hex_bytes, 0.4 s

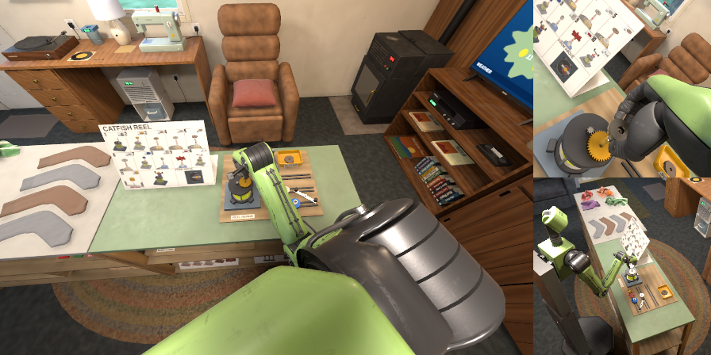R -89 562 407, -2 100 3, -46 -3 89, 30, tips 15 24 124, 24 69 125, 7 70 125, -10 42 56. Base. Head -31 56. Camera 759, 0 83 56, 100 0 0

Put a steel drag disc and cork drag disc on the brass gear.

8037EF8F6800800800D77800800800800800800800800800800800800800800800800800
